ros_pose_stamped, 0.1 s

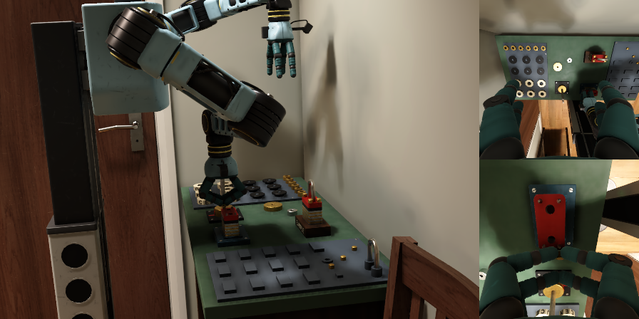R 245 62 870, 0 0 -100, -100 0 0, 2, tips 19 -9 109, 19 10 109, -19 6 107, -19 -6 107. L 442 216 1193, 0 0 -100, 0 -100 0, 112, tips 19 66 131, 19 -66 131, -19 -66 131, -19 66 131. Base. Camera 99 -1387 1305, 13 97 -21, 99 -14 -5
right_pose: {position: {x: 0.2446, y: 0.0616, z: 0.8701}, orientation: {x: -0.708, y: 0.706, z: 0.001, w: 0.001}}
right_gripper: {position: 0.0019}
right_thumb: {thumb_x: 0.0186, thumb_y: -0.0086, thumb_z: 0.1086}
right_index: {index_x: 0.0186, index_y: 0.0095, index_z: 0.1089}
right_middle: {middle_x: -0.0186, middle_y: 0.0056, middle_z: 0.1074}
right_ring: {ring_x: -0.0186, ring_y: -0.0060, ring_z: 0.1072}
left_pose: {position: {x: 0.4416, y: 0.2164, z: 1.1927}, orientation: {x: 1.000, y: 0.000, z: -0.001, w: 0.001}}
left_gripper: {position: 0.1117}
left_thumb: {thumb_x: 0.0186, thumb_y: 0.0661, thumb_z: 0.1310}
left_index: {index_x: 0.0186, index_y: -0.0661, index_z: 0.1310}
left_middle: {middle_x: -0.0186, middle_y: -0.0661, middle_z: 0.1310}
left_ring: {ring_x: -0.0186, ring_y: 0.0661, ring_z: 0.1310}
base: {forward: 0.0000, left: 0.0000, turn_left: 0.000}

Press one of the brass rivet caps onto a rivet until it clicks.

right_pose: {position: {x: 0.2449, y: 0.0616, z: 0.8629}, orientation: {x: -0.707, y: 0.707, z: 0.000, w: 0.001}}
right_gripper: {position: 0.0000}
right_thumb: {thumb_x: 0.0185, thumb_y: -0.0036, thumb_z: 0.1048}
right_index: {index_x: 0.0186, index_y: 0.0015, index_z: 0.1029}
right_middle: {middle_x: -0.0186, middle_y: 0.0009, middle_z: 0.1039}
right_ring: {ring_x: -0.0186, ring_y: -0.0020, ring_z: 0.1043}
left_pose: {position: {x: 0.4414, y: 0.2163, z: 1.1927}, orientation: {x: 1.000, y: 0.000, z: 0.000, w: 0.000}}
